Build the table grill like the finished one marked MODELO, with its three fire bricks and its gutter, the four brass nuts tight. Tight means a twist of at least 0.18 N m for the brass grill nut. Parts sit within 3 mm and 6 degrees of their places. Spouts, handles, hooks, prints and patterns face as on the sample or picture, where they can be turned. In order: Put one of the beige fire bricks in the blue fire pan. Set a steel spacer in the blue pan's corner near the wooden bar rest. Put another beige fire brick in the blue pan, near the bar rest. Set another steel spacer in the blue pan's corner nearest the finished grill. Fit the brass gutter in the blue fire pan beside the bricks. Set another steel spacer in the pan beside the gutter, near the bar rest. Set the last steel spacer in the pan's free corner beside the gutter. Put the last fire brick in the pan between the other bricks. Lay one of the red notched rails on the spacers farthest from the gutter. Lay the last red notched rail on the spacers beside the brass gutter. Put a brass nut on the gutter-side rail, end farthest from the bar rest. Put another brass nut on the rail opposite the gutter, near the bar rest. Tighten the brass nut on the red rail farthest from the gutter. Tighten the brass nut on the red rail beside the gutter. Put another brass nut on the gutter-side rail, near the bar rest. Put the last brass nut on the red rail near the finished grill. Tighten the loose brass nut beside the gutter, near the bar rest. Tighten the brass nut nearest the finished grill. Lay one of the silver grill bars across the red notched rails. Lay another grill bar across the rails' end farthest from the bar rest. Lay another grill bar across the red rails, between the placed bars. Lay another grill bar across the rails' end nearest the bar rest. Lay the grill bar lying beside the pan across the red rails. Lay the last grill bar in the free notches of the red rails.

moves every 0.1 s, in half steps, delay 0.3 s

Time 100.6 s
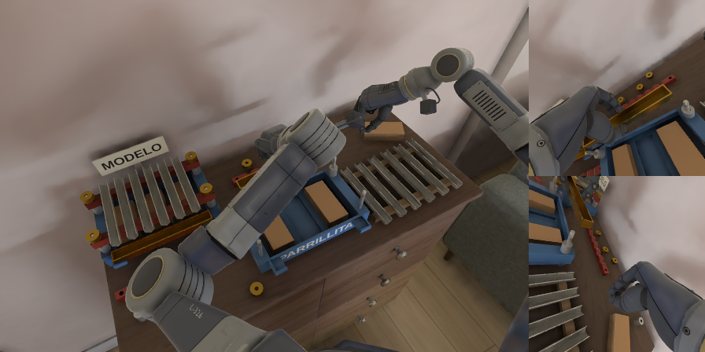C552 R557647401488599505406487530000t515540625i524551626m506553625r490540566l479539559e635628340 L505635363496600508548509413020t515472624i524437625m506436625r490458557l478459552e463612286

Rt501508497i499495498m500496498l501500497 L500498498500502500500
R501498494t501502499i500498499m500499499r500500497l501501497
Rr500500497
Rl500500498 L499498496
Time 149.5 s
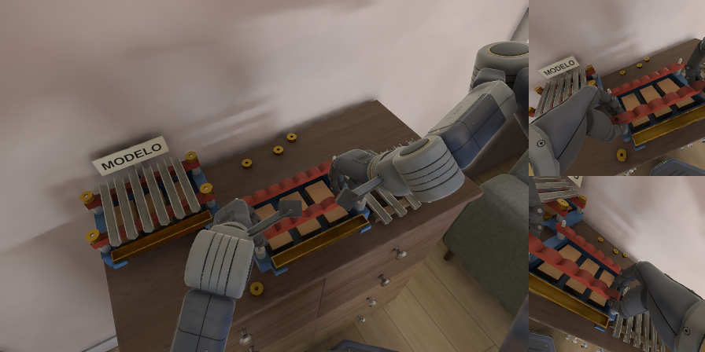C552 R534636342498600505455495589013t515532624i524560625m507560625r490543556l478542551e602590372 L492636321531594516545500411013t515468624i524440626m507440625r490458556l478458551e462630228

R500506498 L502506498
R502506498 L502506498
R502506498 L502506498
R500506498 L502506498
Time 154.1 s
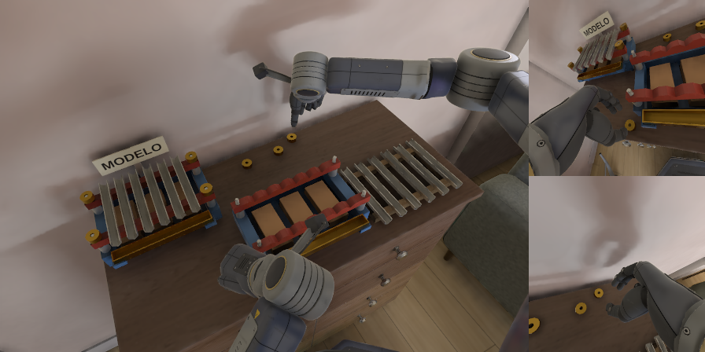C552 R514641410484599504526501596034t515522624i524571625m507571626r490540566l478539559e592592371 L489651307505600509583500444035t515478625i524429626m507428625r490460566l479461560e467635231

R501548494e491518492 L502522498495490503500
R503524497 L502512498498496502500
R501506496500500500500
hold
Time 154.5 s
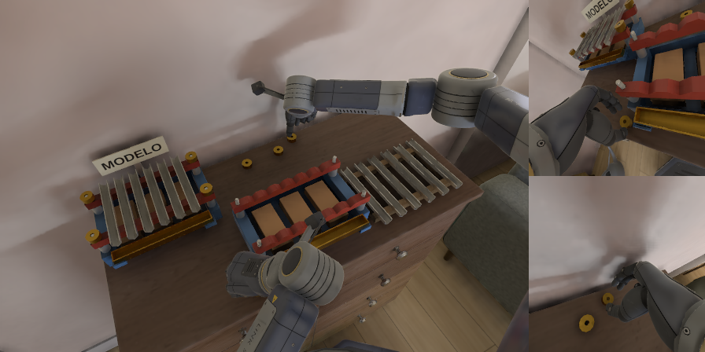C552 R511659417483598505532500595034t515522624i524571625m507571626r490540566l478539559e587600368 L488661307500600501591500459035t515478625i524429626m507428625r490460566l479461560e472639235

R500498498
hold
hold
L500500498
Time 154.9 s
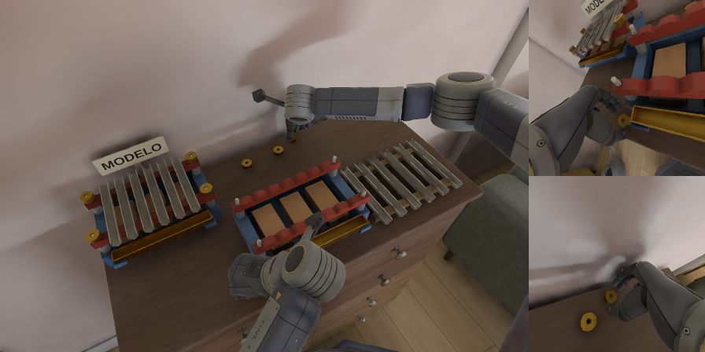C552 R511662417483598506532500595034t515522624i524571625m507571626r490540566l478539559e587601367 L489662307500600500592500460035t515478625i524429626m507428625r490460566l479461560e473639236

R500498498 L498500498
hold
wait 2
R501510496 L500510498
R501522496 L501522496
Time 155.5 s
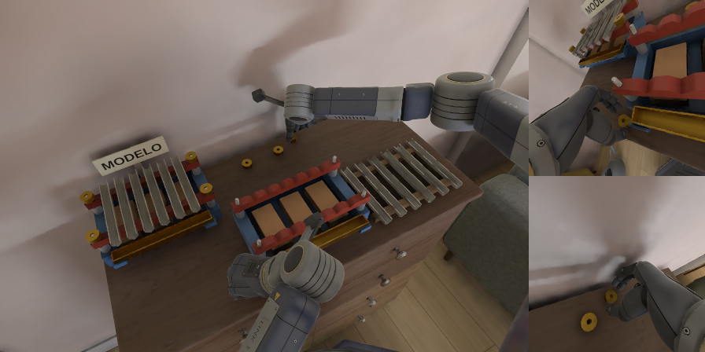C552 R511662417483598505532500595034t515522624i524571625m507571626r490540566l478539559e586601367 L488663307500600500592500460035t515478625i524429626m507428625r490460566l479461560e472639235

R500524498 L501524496
R500516498 L500518498
R502508498 L500510498
R502502498
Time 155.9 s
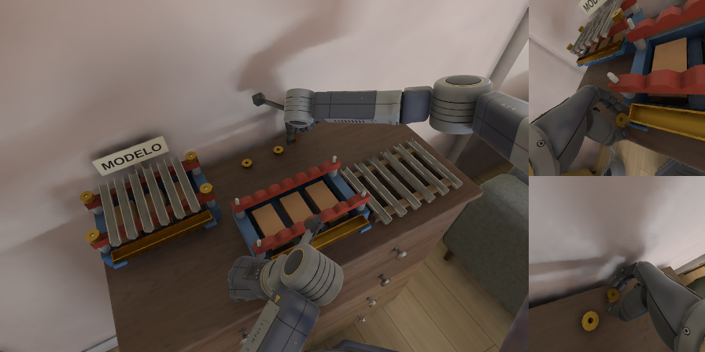C552 R511666417483598505532500595034t515522624i524571625m507571626r490540566l478539559e586602367 L488666307500600500592500460035t515478625i524429626m507428625r490460566l479461560e472639234

hold
hold
Le486494507
Le465480519
Le451468528
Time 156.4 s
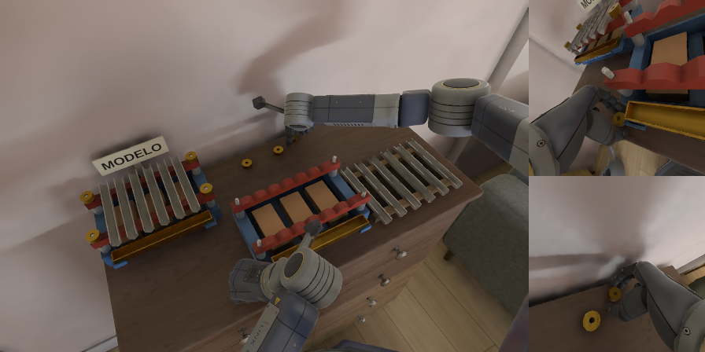C552 R511668417483598506532500595034t515522624i524571625m507571626r490540566l478539559e586603366 L488668307500600500592500460035t515478625i524429626m507428625r490460566l479461560e471638233

Le448460534
Le449458536
Le455456535
Le470468524
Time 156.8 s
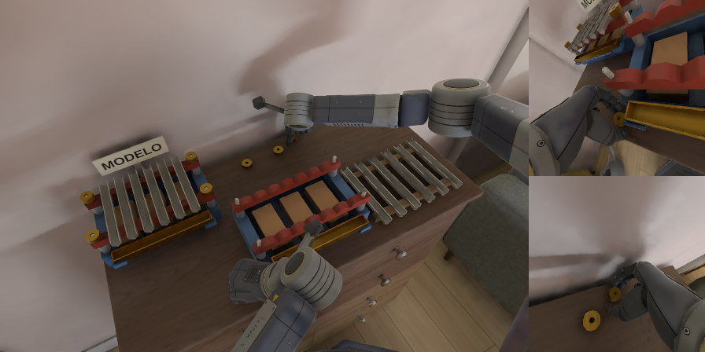C552 R511668417483598506532500595034t515522624i524571625m507571626r490540566l478539559e586603366 L488668307500600500592500460035t515478625i524429626m507428625r490460566l479461560e465634237

hold
hold
L502498498
hold
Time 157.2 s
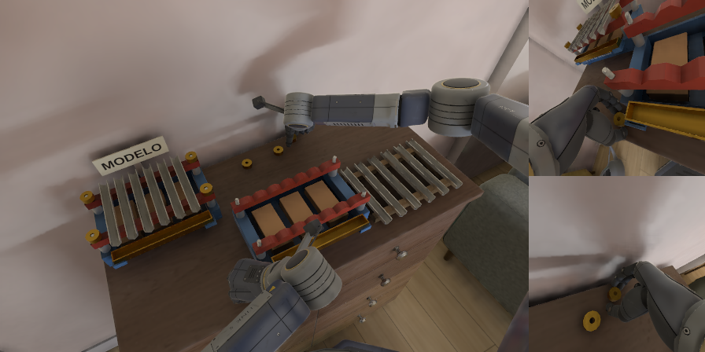C552 R511667417483598506532500595034t515522624i524571625m507571626r490540566l478539559e586603366 L488668307500600500592500460035t515478625i524429626m507428625r490460566l479461560e456625244

Rt500503500i500498500m499496499 Lt500497500i500504500m500503500
R502500498t500505500i500495500m499494499 Lt500494500i500506500m500505500
R502502498t500505500 L500502498i500506500m500505500
Rt500505500i500495500m500495500 Lt500495500i500506500m500505500
Rt500505500i500495500m500496500 Lt500495500i500506500m500505500
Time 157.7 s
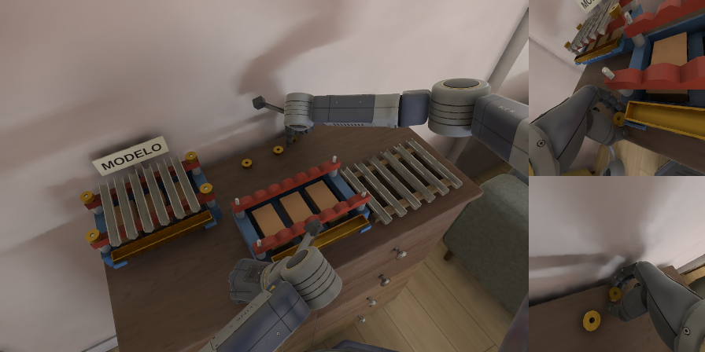C552 R511668417483598505532500595034t515522624i524571625m507571626r490540566l478539559e586603366 L488668307500600500592500460034t515478625i524429626m507429625r490460566l479461560e456625244

Ri500495500m500496500 L502500498t501500500i500502500m500505500
Rt500503499i500499499m500499499 Lt501497499i500503499m500501499
Rt500509497i499497498m500497498r500500498l501500499 Lt501490497i499505498m499503498r500500499l500500499
Rt501516495i499494498m500495498r500500497l501500497 Lt501483495i499508497m499505497r500500497l500500497
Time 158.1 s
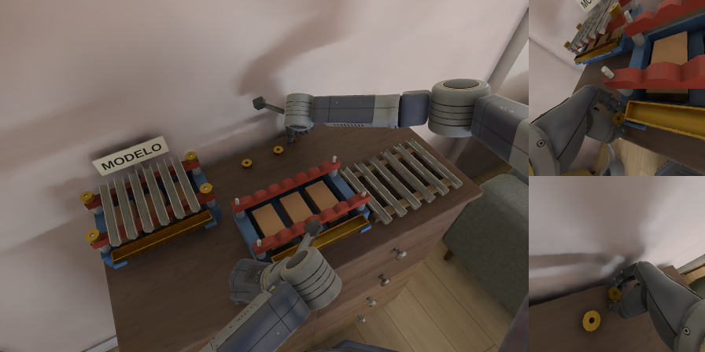C552 R511668417483598506532500595022t515528625i524565626m506564625r490540566l478539559e586604366 L488668307500600500592500460022t514473625i524436626m507435626r490460566l479461560e456625244

Rt501517495i499492498m500493498 Lt501481494i498510497m499507497
R500496498i499491498m500493497r500500497 Lt502482495r500500497
R504480493500494500500m500492497r500500497l501501498 L500492498m500508497r500500497l501500498
R509460488500486500500l501501498 L500484498l501499498
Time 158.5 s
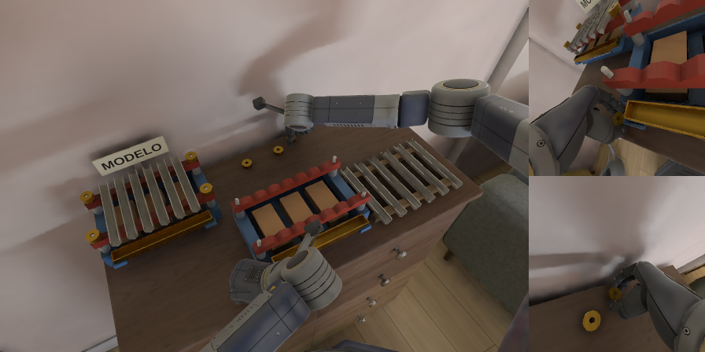C552 R511668417483598505532500595020t515530624i524565625m506564625r490540564l479539557e586604366 L488668307500600500592500460020t515472624i524437625m506436625r491460564l479461558e456625244

R512458480500478500500r500500497l501501498e542484513 L502478498r500500497l501499498
R515470477500468500500r500500497l500500498e548484513 L502474498500502500500r500500497l500500498
R516476475500464500500e551490509 L502472498500506500500
R516478475500464500500t502516495r500501497l500500498e552492505 L502472498500508500500r499499498l500500498
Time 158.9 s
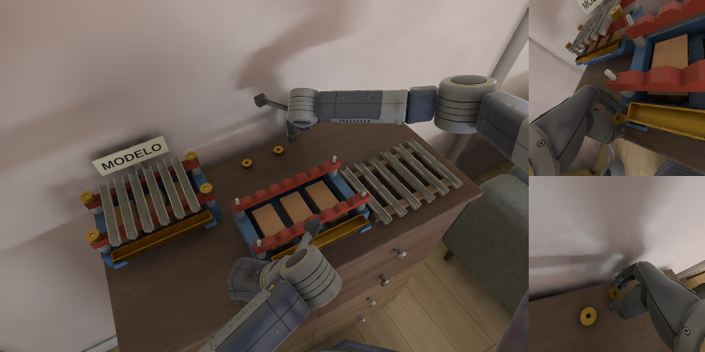C552 R512663415483598504525500597019t515530624i524565625m506563625r490540561l479540555e589602367 L488666307500600500592500460020t514471624i524437626m506436625r491460561l479460555e456625244

R514480474500462500500e551492503 L500470498500510500500
R514480474500462502500e549490502 L500470498500512500500
R516480475500464502500r499501499l500501499 L500472498500512500500r500499499l500499498
R516478475500464500500 L502472498500510500500
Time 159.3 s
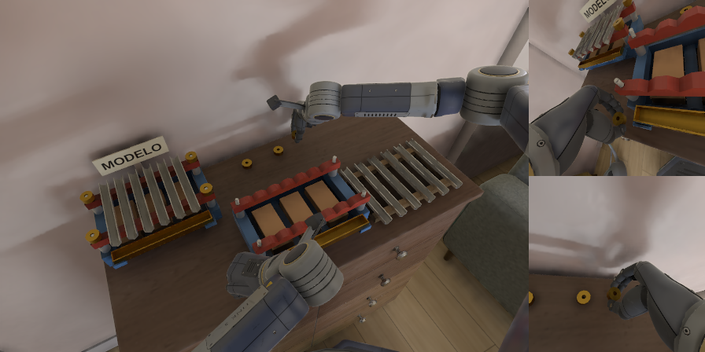C552 R515658410483599500498500600019t515530624i524565625m506563625r490540558l479540553e601600369 L488660307500600500590500456020t514471624i524437626m506436625r490460558l479460553e455624245

R514478474500462500500 L500470498502510500500
R514480474500462500500r500502499l500501499 L500472498502512500500r500499499l500499499
R516480473500464500500 L500472498500510500500
R516480473498464500500e533480497 L502470498500510500500e490484508
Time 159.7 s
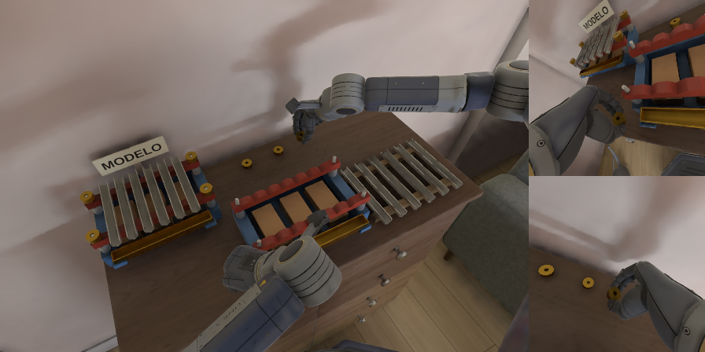C552 R517654405483598496473500596019t516530624i524565625m506563625r490541557l478541551e612598369 L488654307500600500586500450020t514471624i524437626m506436625r490459557l478459551e453622245

R514480474498462500500e529478498 L502470500500512500500
R514480474500462500500e529482496 L502472502500512500500
R514480472500464502500e526486495 L502472502500510500500
R514478472500464502500 L503472505500510500500
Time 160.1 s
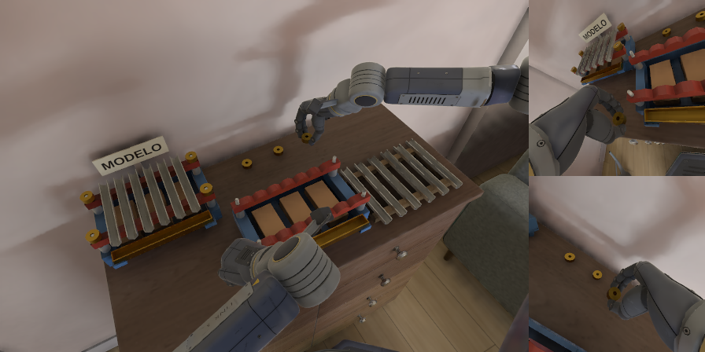C552 R521649398486599490444500583019t516530624i524565625m506563625r490543556l478542551e620595368 L488647307500600500581500441020t514471624i524437626m506436625r490458556l478458551e451619246

R514480474500462500500 L503474507500512500500e494484511
R514480474500462500500 L502474509500512500500e487474514
R514480474500464500500 L503476513500510500500e486472519
R514480472500462500500 L505478515500510500500e488472520
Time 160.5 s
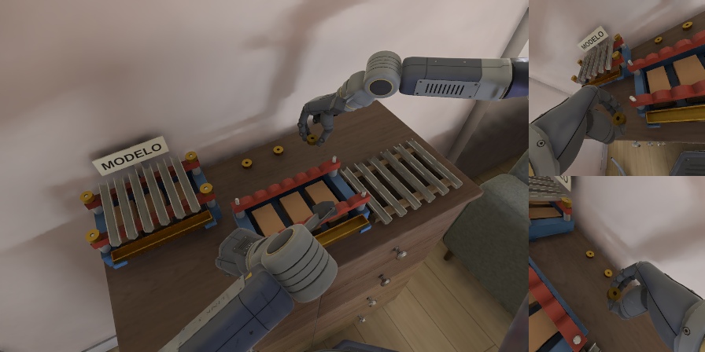C552 R524645392488598487423500563019t516530624i524565625m506563625r490543556l478542551e627591367 L489641308500600500576500435020t514471624i524437626m506436625r490458556l478458551e449616248

R514480472500462500500 L504482519502510500500e488470518
R514480472500462500500 L506486522502510500500e488472516
R514480472500462500500 L507490522500512500500e490474516
R514482472500464500500 L506494522500510500500e491474514
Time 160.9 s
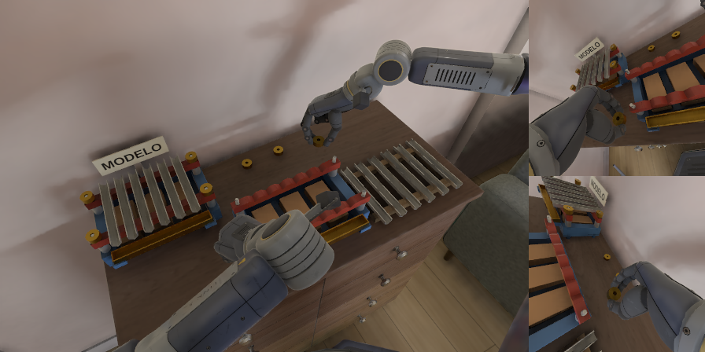C552 R527641387493598484408500539019t516530624i524565625m506563625r490543556l478542551e630590365 L489636311500600500570500428020t514471624i524437626m506436625r490458556l478458551e446611252

R514482472500464500500 L504496521500508500500e494482511
R512482472500462500500 L504496517500508500500e498490510
R513484470500462498500 L505498513502508500500
R515484470500464498500 L504502511502506500500
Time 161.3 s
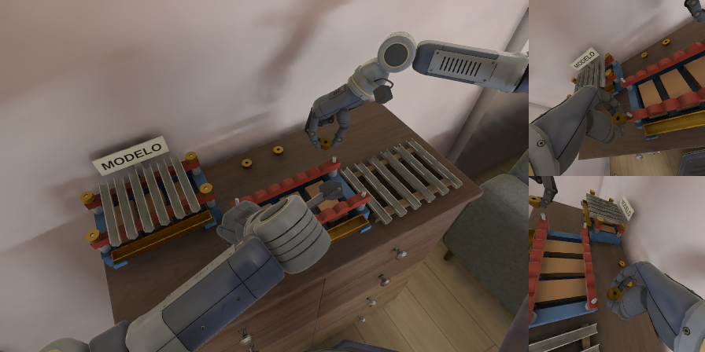C552 R530637381497598483401499511019t516530624i524565625m506563625r490543556l478542551e631591365 L490635317500600500564500423020t514471624i524437626m506436625r490458556l478458551e444605255

R512494474500466500500 L501504504
R509506479500470500500 L502504500500502500500
R505508487500482500500 L500504498
R503504495
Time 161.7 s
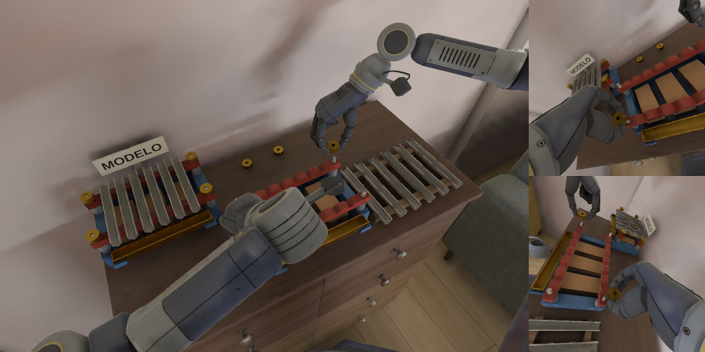C552 R533634375503599483401500483019t516530624i524565625m506563625r490543556l478542551e629592366 L491635320499600500560500420020t514471624i524437626m506436625r490458556l478458551e444603257

hold
R500500498
L502500498
hold
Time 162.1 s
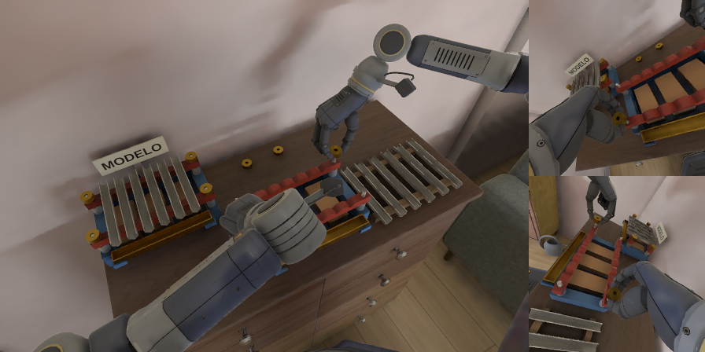C552 R534635373505599484404500472019t516530624i524565625m506563625r490543556l478542551e628593366 L491636320500600500559500420020t514471624i524437626m506436625r490458556l478458551e444604257

hold
hold
R502504500 L501502496502500498500
R502508502498500502500 L501506496503500497500
R502508500 L500508498
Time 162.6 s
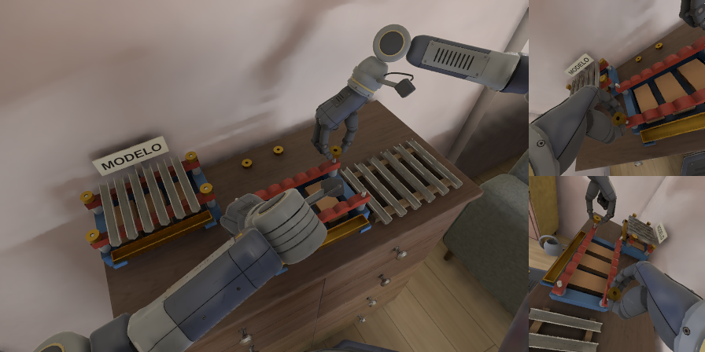C552 R534636373505599484404500472019t516530624i524565625m506563625r490543556l478542551e628593366 L491636321500600500560500420020t514471624i524437626m506436625r490458556l478458551e444604257

R500506498 L500506500
R500506498 L500504498
R500504498 L500504498
R500504498 L500504498
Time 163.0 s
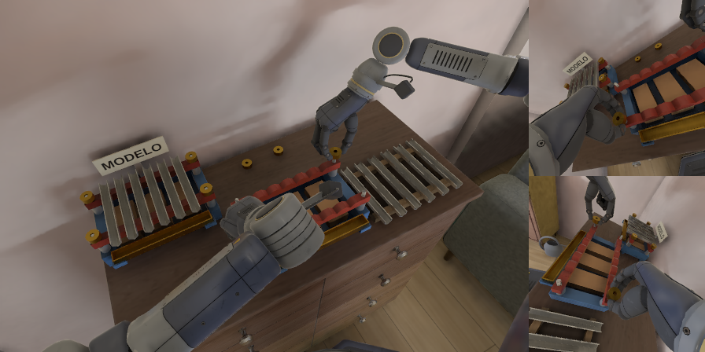C552 R534637374504598482404499472019t516530624i524565625m506563625r490543556l478542551e627595365 L491637320501600501559500420020t514471624i524437626m506436625r490458556l478458551e444605255

hold
L503500497
hold
hold
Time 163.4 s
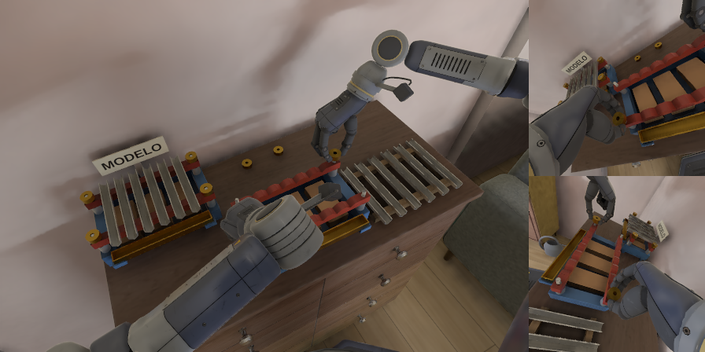C552 R534639374504598482404499472019t516530624i524565625m506563625r490543556l478542551e627596365 L491639321501600501560500420020t514471624i524437626m506436625r490458556l478458551e444605254

hold
R501502496 L500502498
R501506496502500500500 L500506498
R500506498e500500500 L501506496
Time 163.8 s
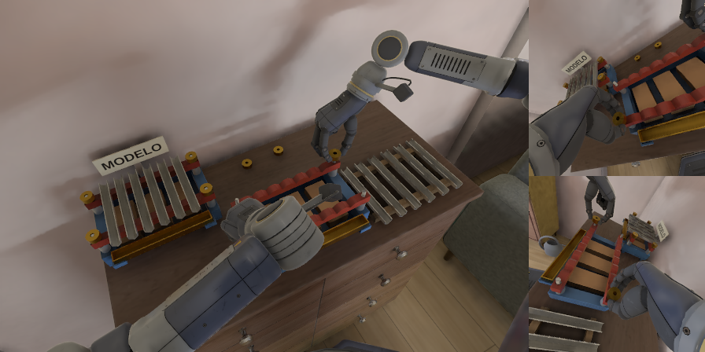C552 R534639374504598482404499472019t516530624i524565625m506563625r490543556l478542551e627596365 L491639320501600501560500420020t514471624i524437626m506436625r490458556l478458551e444605254

R502504498500506502500e504498499 L501504496500506500500
R504502499500542500500e536496487 L501502496500542500500e484478441
R505502497500578500500 L501500496500578500500
R505498495502586500500 L501500494500586500500e483452400
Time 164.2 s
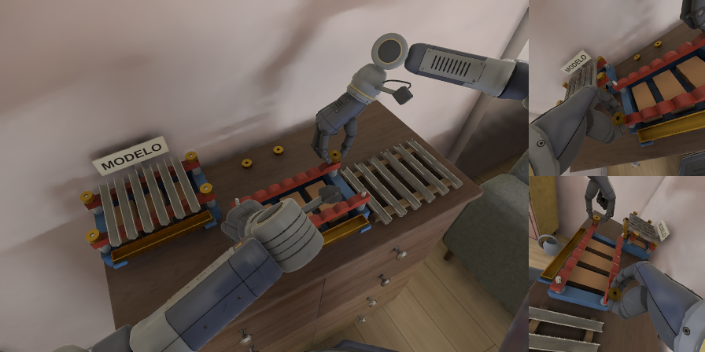C552 R534640374504598483404499473019t516530624i524565625m506563625r490543556l478542551e628596365 L491640320501600501559500419020t514471624i524437626m506436625r490458556l478458551e444606253

R505498495500580500500e536488483 L501500496500580498500
R503500495498576500500e515534479 L501502496500578498500t501485495r499499500e487432448
R504500493500574500500e493582474 L501500496500576498500
R504498493500576500500e469604471 L501500496500574500500
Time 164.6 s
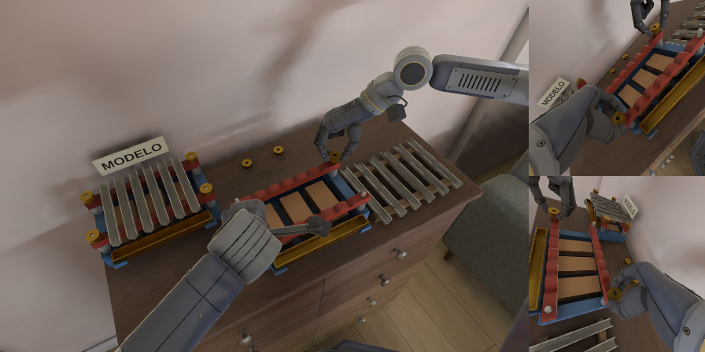C552 R534641374495599484403499526019t516530624i524565625m506564625r490543556l478542551e638594361 L491640320501600500509500400019t515470624i524436626m506435625r490458556l478458551e440599237

R503498495500576500500i498490497e454582484 L501500496500574500500
R504500493500576498500 L499500496500574498500
R501498494500564498500 L498500498500564498500
R501498496500534500500 L500500498500536500500
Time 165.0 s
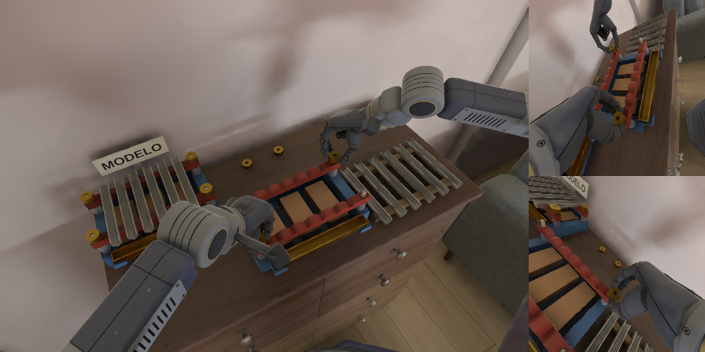C552 R534641373486598489433498574019t515530624i524565625m506564625r490543556l478542551e637608355 L491640320501600499454500411020t514471624i524437626m506436625r490457556l478458551e438586230

R503498497500510500500
hold
L501498496
Rt502509498i499494499m500495499 L501500496t501490498i499506499m500505499
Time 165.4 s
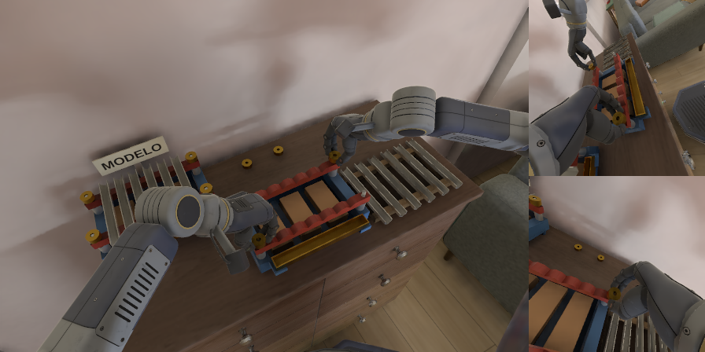C552 R534640373482598496464498593019t515530624i524565625m506564625r490543556l478542551e628615356 L491640320502600499425501434020t515471624i524437626m506436625r489457556l478458551e438588234

Rt500502500i500499500m500499500 Lt500498500i500501500m500501500
Rt500499500i500501500m500501500 Lt500501500i500499500m500499500
Rt500498500i500502500m500503500 L501500496500500500500t500502500i500497500m500498500
Rt500497499i500503499 Lt500503500i500497500m500497500
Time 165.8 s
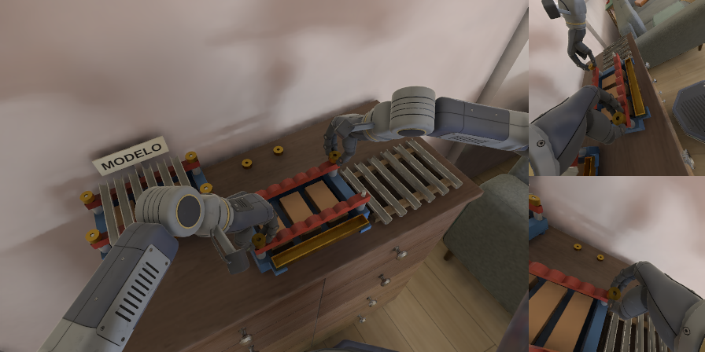C552 R534641373483598495464498593020t516530624i524565625m506564625r490543556l478542551e628615356 L491640320502600499425500434020t514471624i524437626m506436625r489457556l478458551e438588235

Rt500498500
R500500498 Lt500501500
Ri499500500
Ri500499501 Li500498500r500501502l500501503
Lt501500500i500498499r500502506
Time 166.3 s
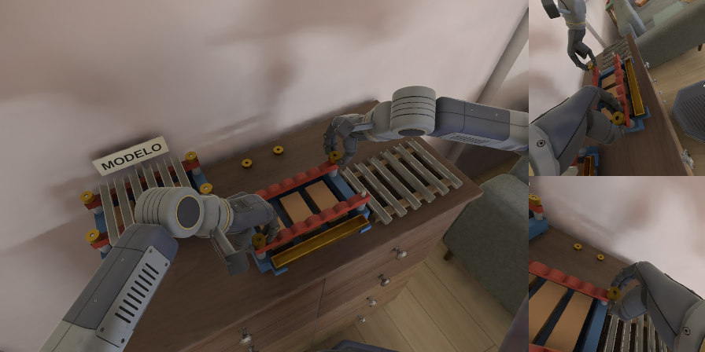C552 R535640373483598495464498593026t516527624i524569625m506567625r490543556l478542551e628615356 L491641320502600499425500434027t514474624i524433626m506432625r489457556l478458551e438588234

R493498496500496498500m500501500r500499501l500499501 Lr500501505l501502506
R472494496503482497500t500499500r500499502 Lt501501500l500501503
R465492490507470495500l501497503e481476520 L499498506500496500500r500500502l501502504
R489496475507468495500m500501500r500497503l501498505e506478510 L491494525500490500500r500500502l501501503
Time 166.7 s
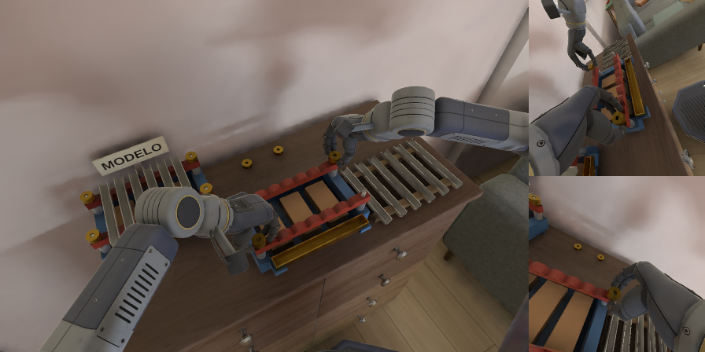C552 R534641373483598495464498593027t515526624i524569626m506567625r490543556l478542551e628615356 L491641320502600499425500434028t514474624i524432626m506432625r490458558l478459553e438588234

R523498480507468495500r500499505l500500504e537484492 L484492525502484502500
R550498515505466495500r500499504l500500503 L482494500502480502500r500500502
R549498537506466493500r500500503 L494496472500480500500r500500502l500500501
R515500536506466493500m499497499r500500502l500500502 L530498455500482500500l500500501
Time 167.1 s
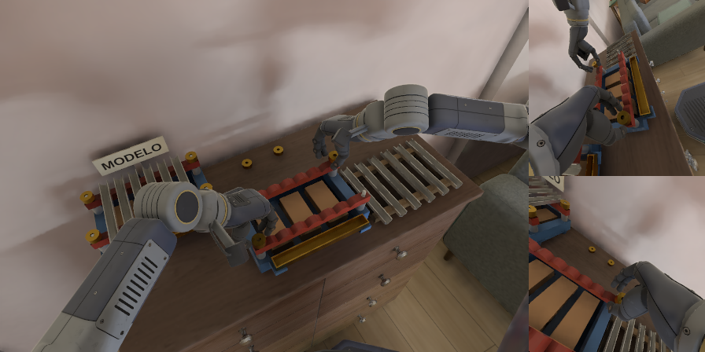C552 R530640370487599496447497585028t515525624i524568626m506568625r490541558l479539553e626611359 L490640323502600499428501431029t515475624i524431625m506432625r490459563l478461557e438587236

R481500514503466495500i499497498r500500502l501500502 L551500462500482502500r500501501
R458498475503468495500i499499499r500500502 L541502492500482502500i500504500
R464498449504468493500r500500502l501500501e472484525 L512502521500480500500i500501500r500501501
R496498454503466495500r500500502l500500501e500480508 L470500534500480500500e496492520
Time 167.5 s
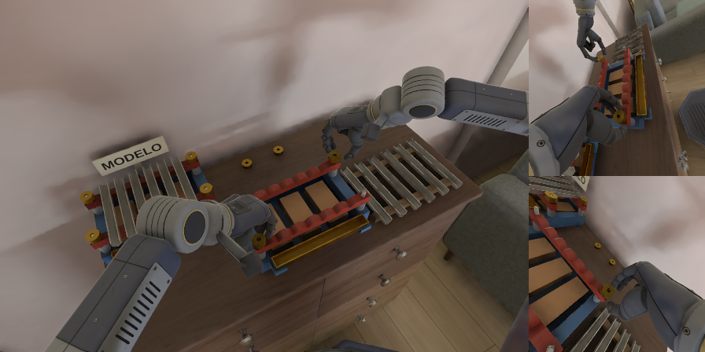C552 R536640376494600498424497565029t515525624i524569626m506569625r490540563l478540557e637607356 L492639318501600500440500420031t515475624i524430625m506429626r490459565l479461559e438586230

R525500487503468495500 L447498525502482500500e500490498
R536500534502468498500 L460498497502482500500t498497500e504496472
R523498556500466500500 L494498472502480502500
R495498540500468500500m500497499 L540500466500480502500
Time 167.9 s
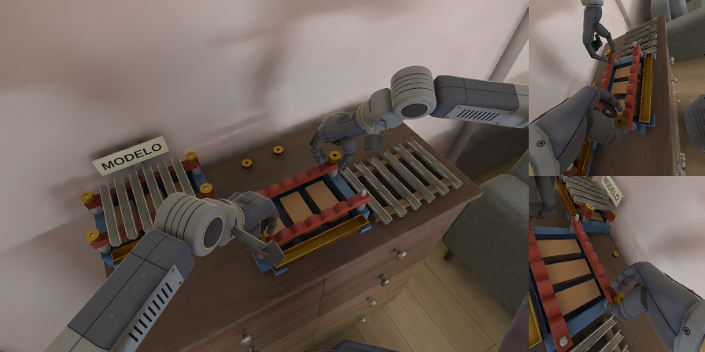C552 R532640368499600500410500544029t515525624i523568625m506569625r490540565l479539559e633603360 L490640323501600499453500412031t516478625i524431625m506431625r490460566l479461559e438584234

R476500505500468500500i500498500 L562500479500482500500
R479500457500466500500 L544500505500482500500i500505500
R497498438500466500500 L507500522500482500500i500501500
R520498457500466500500 L462498523500482500500
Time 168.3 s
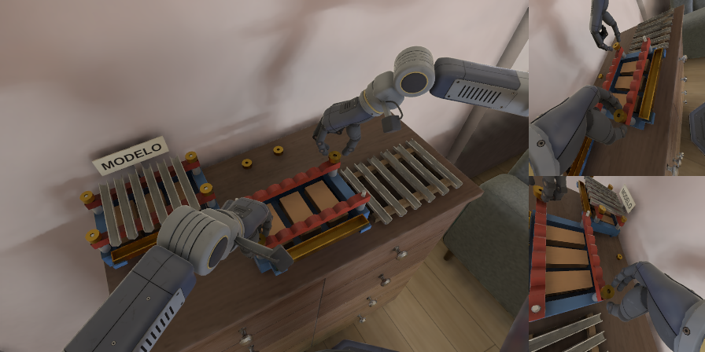C552 R534640377500600500402500520029t515525624i523569625m506568625r490540566l478539559e636599360 L492640318500600500467500406031t515475625i524429626m506428626r490460566l479461559e438583229

R529500500500468500500m500501500 L441498508500480500500
R511500545498468500500 L456500484500480502500e502494462
R489500559498466500500 L500502471500482500500e504500480
R472500533500466500500m500497500 L545500481500482500500e501520525
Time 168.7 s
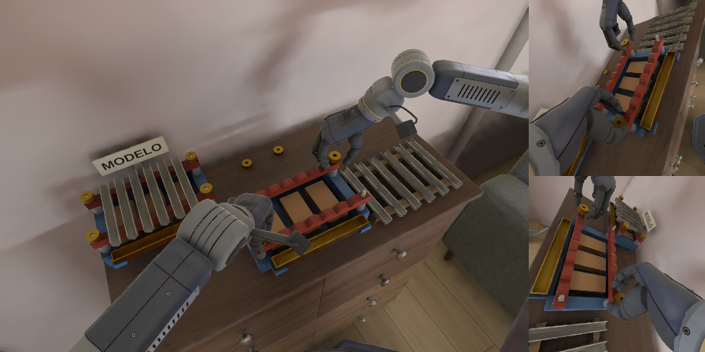C552 R535640368500600501400500494029t515525624i524569625m506568625r490540566l478539559e635600360 L490640322500600500480500402031t517478625i524432625m506431625r490460566l479461559e438585234

R477500491502468500500 L564500497500482500500e497532561
R505498450502468500500 L544498516500482500500i500504500
R531498441500466500500e511504494 L504498521500480500500i500501500
R539498470498466500500e511500496 L457498509500480500500
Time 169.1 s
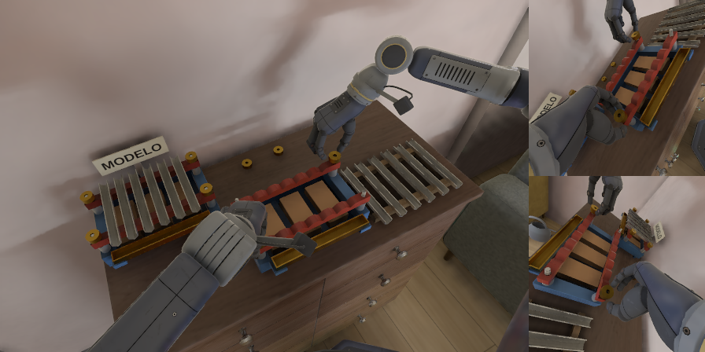C552 R531640377500600500405500469029t515525624i524569626m506569625r490540566l478539559e629600363 L492640319500600500495500400030t515475625i524429626m506430626r490460566l479461559e438587231

R522498511500468500500e486494507 L441500489500482500500
R484500544500466500500e448486523 L461500473500482502500
R457502546500466500500 L504502474500482500500
R460500516500468500500m500497499 L548500496500480500500
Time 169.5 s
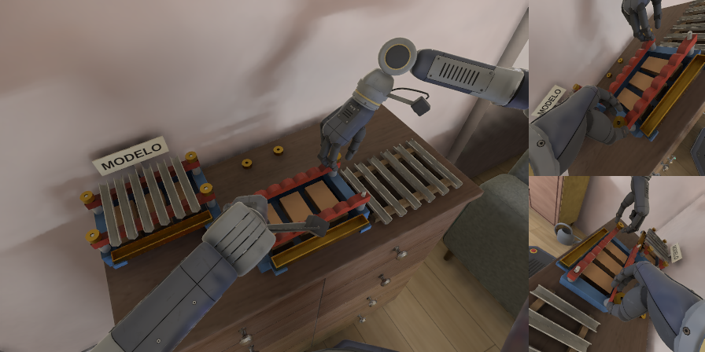C552 R536640369500600500414500448029t515524624i524569626m506569626r490540566l478539559e629600363 L492640322501600500508500400030t518477625i524432626m506431625r490460566l479461559e438590238

R486500479500468500500m500499499 L565500514500482500500
R532498458502466500500 L539498527500482502500i500504499
R556498461502466500500e524500495 L500498520500482502500i500501500
R547498492500468500500e504490501 L458498495500482500500e496492472
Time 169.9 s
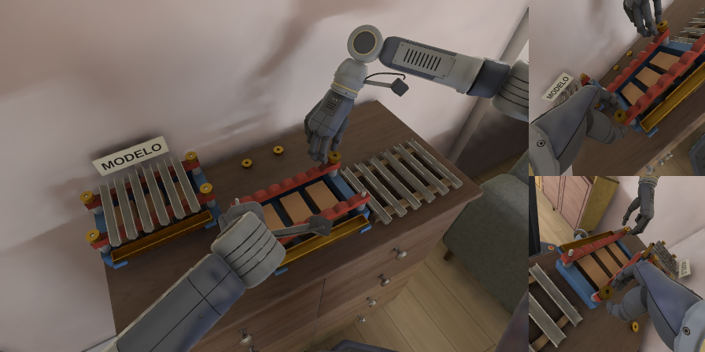C552 R529640375500600500433500426029t515525624i524569626m506568625r490540566l478539559e616598368 L492640319501600500525500403030t515475625i524430626m506430626r490460566l479461559e439593239

R512498521500468500500e467484511 L445500472500480500500
R461500530498466498500e418478519 L467500462500480500500
R438502519500466498500 L509502475500482500500
R457500493500468498500 L545502510500482500500
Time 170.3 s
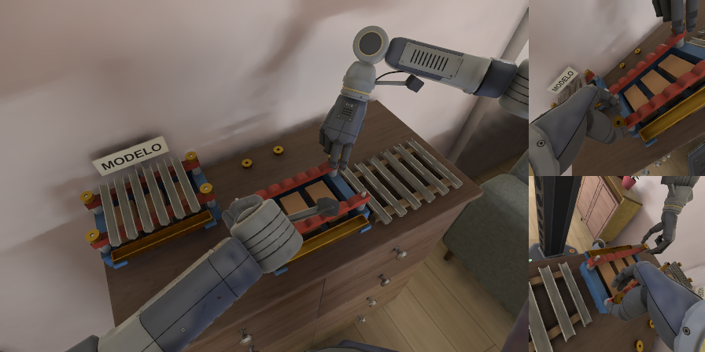C552 R539640372499600500454500411029t515525624i524569626m506568625r490540566l478539559e618597368 L490640321500600500539500408030t517477625i524431626m506431625r490460566l479461559e439595247

R493500478500468500500 L554500526500482500500
R527500487500468502500 L520498512498482502500i500503499
R539498500500472502500 L488498497500484500500
R522496501 L485498493
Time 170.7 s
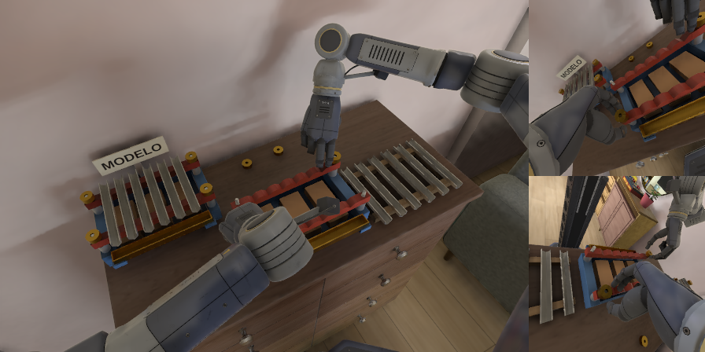C552 R528640373501600500478500402029t515525624i524569626m506568625r490540566l478539559e601593371 L492640320501600501552500414030t515475625i524430626m506431626r490460566l479461559e441598250

R505498497502496498500 L493500494500498500500
hold
hold
hold
